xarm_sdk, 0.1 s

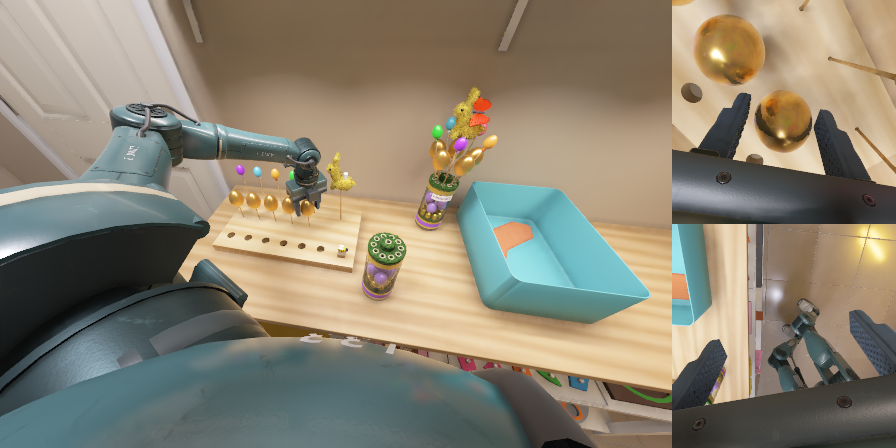R 409 -378 484, -1 0 -100, -70 -72 1, 110. L 470 448 113, 5 14 -99, 93 -37 0, 58. Base. Head 37 46. Camera 94 49 598, 56 42 -72, 60 -80 0
right.set_servo_cartesian([409.2, -377.5, 484.4, 179.6, 0.2, -44.2])
right.set_gripper_position(850)
left.set_servo_cartesian([469.8, 447.6, 112.7, -179.9, -8.4, 68.4])
left.set_gripper_position(446)
base.move(0.0, 0.0, 0.0)
head.move(37.0, 45.9)

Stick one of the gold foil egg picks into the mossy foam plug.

right.set_servo_cartesian([409.3, -377.2, 484.2, 179.6, 0.2, -44.2])
left.set_servo_cartesian([469.2, 448.4, 112.7, -179.9, -8.4, 68.4])
left.set_gripper_position(315)
base.move(-0.1, -0.1, 0.0)
